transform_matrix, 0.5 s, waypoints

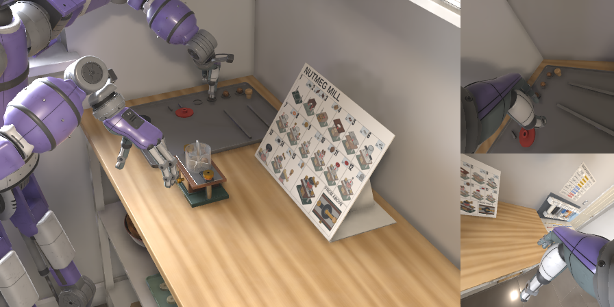R 457 -154 315, 0 0 -100, 100 0 0, 96, tips 15 -12 123, 21 106 124, 4 106 125, -13 107 122. L 284 612 86, 0 -1 -100, 24 -97 1, 19, tips 15 -23 124, 15 -71 126, 6 -43 74, -10 -40 66. Base. Camera 1050 -1220 1120, -31 79 -54, 93 36 0
right matrix: -0.001 1.000 0.001 0.457 1.000 0.001 -0.002 -0.154 -0.002 0.001 -1.000 0.315; gripper: 0.096; thumb: 0.015 -0.012 0.123; index: 0.021 0.106 0.124; middle: 0.004 0.106 0.125; ring: -0.013 0.107 0.122
left matrix: 0.971 0.240 0.001 0.284 0.240 -0.971 -0.006 0.612 0.000 0.006 -1.000 0.086; gripper: 0.019; thumb: 0.015 -0.023 0.124; index: 0.015 -0.071 0.126; middle: 0.006 -0.043 0.074; ring: -0.010 -0.040 0.066
base: 0.000 0.000 0.000

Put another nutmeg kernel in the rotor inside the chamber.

right matrix: -0.001 1.000 0.002 0.457 1.000 0.001 -0.002 -0.154 -0.002 0.002 -1.000 0.315
left matrix: 0.693 0.721 0.002 0.236 0.721 -0.693 0.000 0.693 0.001 0.001 -1.000 0.061; index: 0.015 -0.071 0.125; middle: 0.006 -0.043 0.073; ring: -0.010 -0.040 0.065
